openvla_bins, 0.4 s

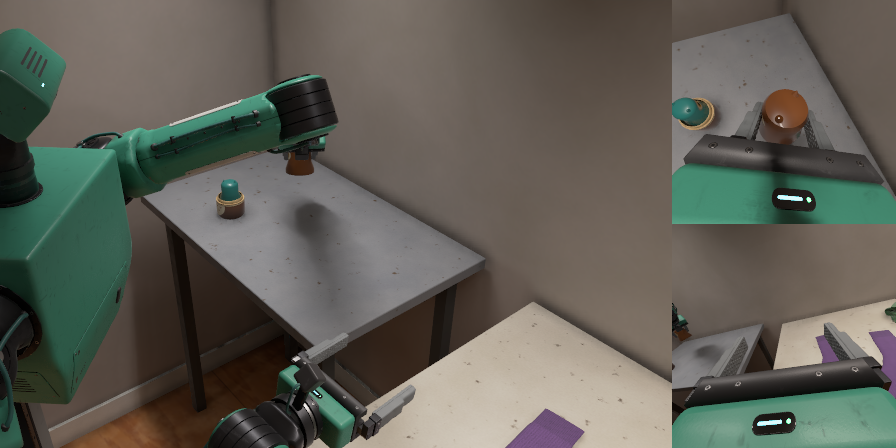R 47 191 887, 70 -31 65, 70 47 -54, 110. L -91 -174 1670, -9 26 96, 99 -4 10, 57. Base. Camera 1709, 1 -85 -52

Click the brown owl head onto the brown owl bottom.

128 128 128 128 128 128 255 113 136 117 144 80 105 109 128 128 128
